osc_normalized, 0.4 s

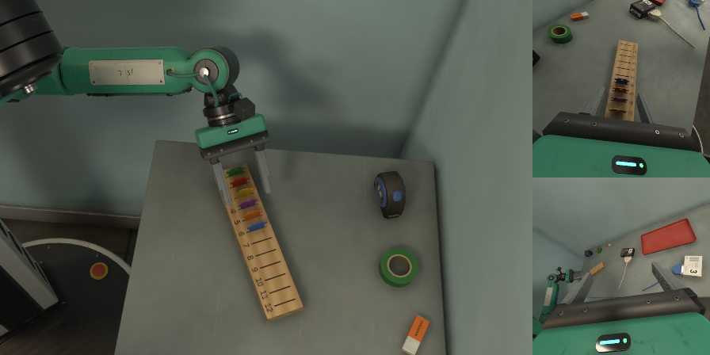R 559 -59 383, 22 83 -51, 81 -44 -38, 110. L 218 479 65, 74 -20 -64, -26 -97 0, 59. Camera 612 216 971, -38 29 -87, 57 82 2

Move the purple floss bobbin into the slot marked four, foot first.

[0.000, 0.000, 0.000, 0.000, 0.000, 0.000, -1.00, -0.193, 0.052, 0.277, 0.003, -0.003, 0.002, -0.27]
